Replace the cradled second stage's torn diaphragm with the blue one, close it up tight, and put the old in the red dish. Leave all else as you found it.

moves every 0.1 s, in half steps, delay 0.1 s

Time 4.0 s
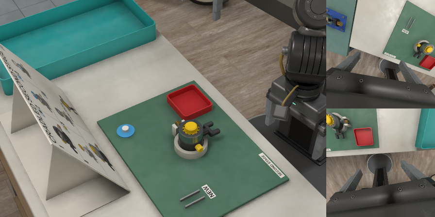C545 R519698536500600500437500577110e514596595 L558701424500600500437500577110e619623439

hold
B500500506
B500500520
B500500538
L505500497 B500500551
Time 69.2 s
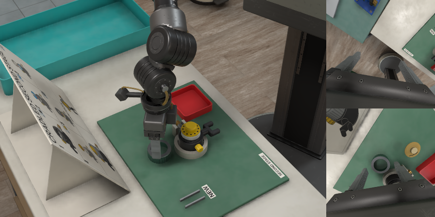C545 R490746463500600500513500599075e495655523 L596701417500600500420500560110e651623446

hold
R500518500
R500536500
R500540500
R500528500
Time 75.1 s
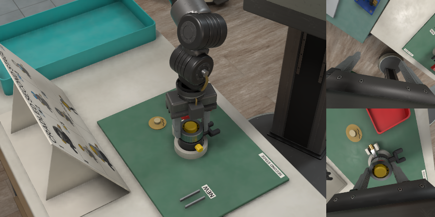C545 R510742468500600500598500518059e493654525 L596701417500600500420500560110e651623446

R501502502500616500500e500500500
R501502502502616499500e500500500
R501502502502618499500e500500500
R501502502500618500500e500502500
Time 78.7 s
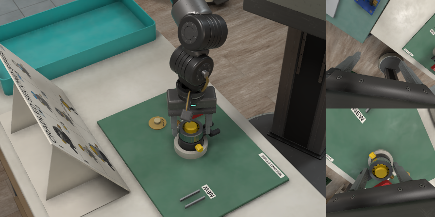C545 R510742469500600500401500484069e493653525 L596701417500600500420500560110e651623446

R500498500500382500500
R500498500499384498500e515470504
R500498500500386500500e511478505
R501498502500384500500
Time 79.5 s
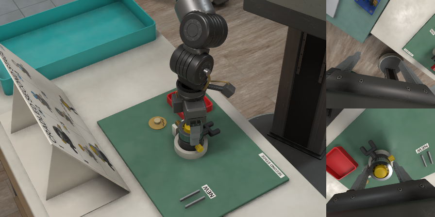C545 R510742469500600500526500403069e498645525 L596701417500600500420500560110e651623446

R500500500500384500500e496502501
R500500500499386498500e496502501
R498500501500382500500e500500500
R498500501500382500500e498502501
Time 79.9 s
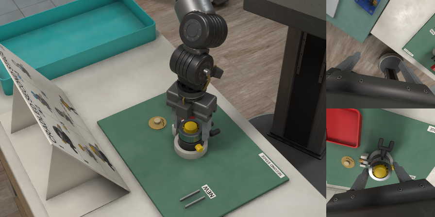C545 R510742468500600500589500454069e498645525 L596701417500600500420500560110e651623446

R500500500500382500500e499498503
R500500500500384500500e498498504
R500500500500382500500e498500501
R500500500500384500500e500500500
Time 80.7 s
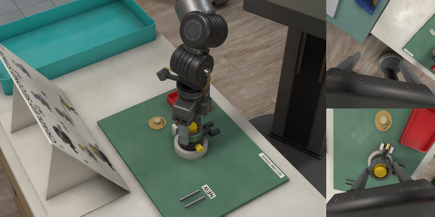C545 R510742468500600500538500592069e498645525 L596701417500600500420500560110e651623446

hold
R501500502500496500500
R500500500
hold
R500500500500500500460
R500500500500502500460
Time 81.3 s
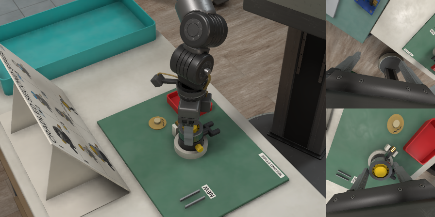C545 R510742468500600500519500598069e499644525 L596701417500600500420500560110e651623446

R500500500500506500460
R500500500500512500460
R500500500500538500490
R500500500500578500490
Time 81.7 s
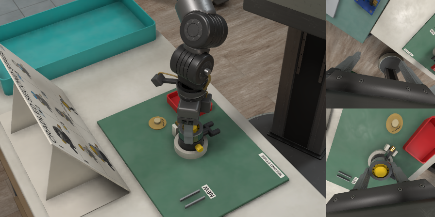C545 R510742468500600500523500597059e499644525 L596701417500600500420500560110e651623446

R500500500499606498490
R501500502499614498500
R501500502500616500500
R501500502500616500500
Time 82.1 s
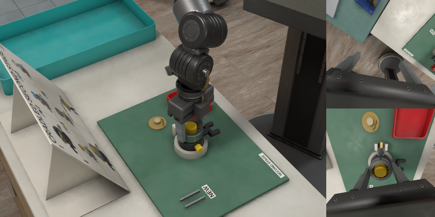C545 R510742468500600500578500563059e495649525 L596701417500600500420500560110e651623446

R500500500500616500500
R501500502500618500500e490520500
R501500502500618500500e496510501
R501500502500616500500e500500500
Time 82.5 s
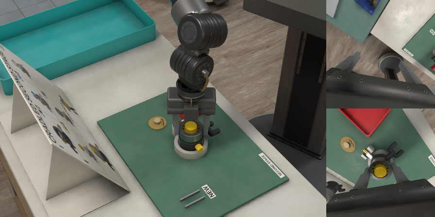C545 R510742468500600500599500484059e493654525 L596701417500600500420500560110e651623446

R500500500500616500500e500502500
R500500500500614500500e500500500
R500500500500616500500e500502500
R501500502500618500500e500500500
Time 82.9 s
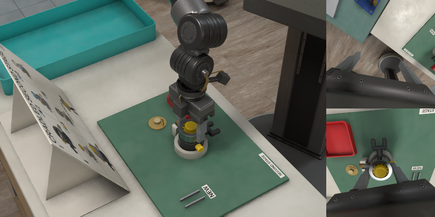C545 R510742468500600500555500417059e492654525 L596701417500600500420500560110e651623446

R500500500500616500500e501496502
R500500500500616500500e500500500
R500500500500618500500e500500500
R500500500500618500500e500500500
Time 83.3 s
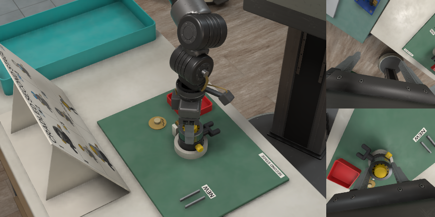C545 R510742468500600500475500403059e493654525 L596701417500600500420500560110e651623446

R500500500500616500500e500500500
R500500500500618500500e501496502
R500500500500618500500e500500500
R500500500500616500500e500500500
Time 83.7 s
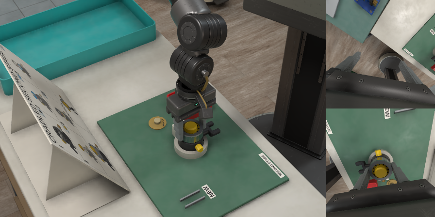C545 R510742469500600500411500454059e493654525 L596701417500600500420500560110e651623446

R500500500500616500500
R500500500500616500500e493516500
R500500500500592500500
R501500502500546500500
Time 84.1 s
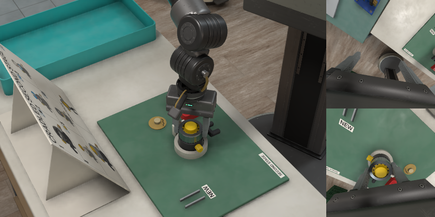C545 R510742468500600500406500535059e492656525 L596701417500600500420500560110e651623446

hold
hold
hold
R500500500499500498510
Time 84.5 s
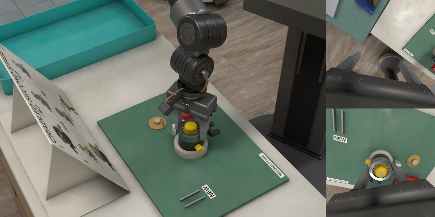C545 R510742468500600500415500553059e492657525 L596701417500600500420500560110e651623446

R500500500500496500500
R500500500500472500500
R500500500500444500500
R500500500500416500500
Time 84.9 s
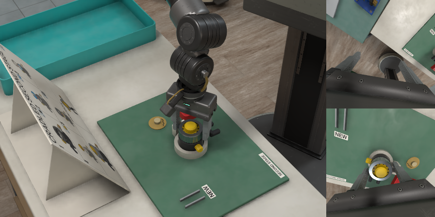C545 R510742468500600500409500542069e491657525 L596701417500600500420500560110e651623446

R501500502500396500500e513474501
R501498502500386500500
R500498500500386500500
R500498500500386500500e516472499
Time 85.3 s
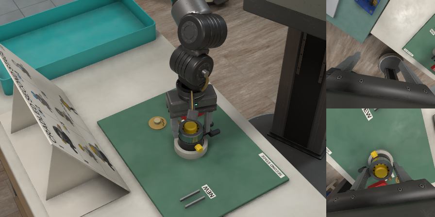C545 R510742469500600500405500470069e493652525 L596701417500600500420500560110e651623446

R500500500500382500500
R500498500500384500500
R500500500500384500500
R500500500500384500500
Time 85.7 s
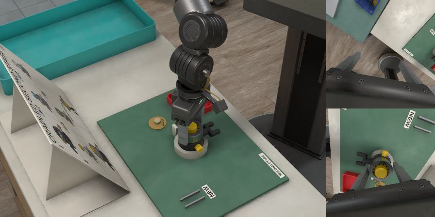C545 R510742468500600500459500409069e497647525 L596701417500600500420500560110e651623446

R498500501500384500500e501498502
R498498501498384501500e494504502
R500500500500386500500
R500500500500384500500e501498502
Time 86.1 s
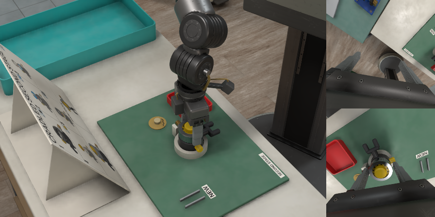C545 R510742469500600500540500408069e498646525 L596701417500600500420500560110e651623446

R500500500500384500500e496506501
R500500500499382498500
R498500501500384500500e499496503
R501500502500384500500e498502501
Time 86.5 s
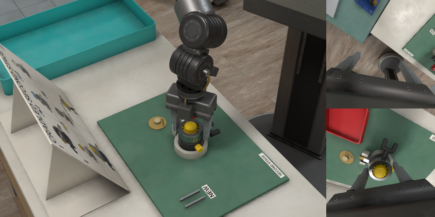C545 R510742468500600500595500468069e498645525 L596701417500600500420500560110e651623446

R502500499500384500500e497504499
R500498500500384500500e498500501
R498500501500384500500e500500500
R498500501500384500500e501498502
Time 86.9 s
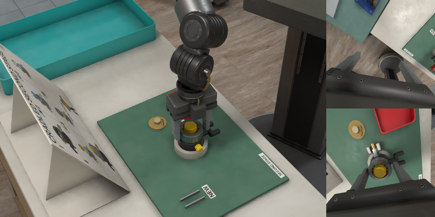C545 R510742469500600500587500549069e498645525 L596701417500600500420500560110e651623446

R500500500500386500500e500500500
R500500500500402500500
R500500500500426500500e497504499
R500498500500458500500
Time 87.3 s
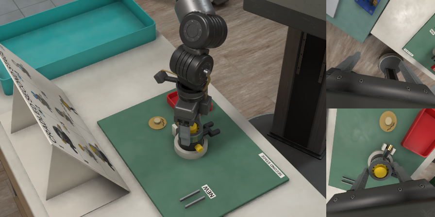C545 R510742468500600500531500595069e498645525 L596701417500600500420500560110e651623446

hold
hold
hold
R501500502500502500460
R500500500500502500460
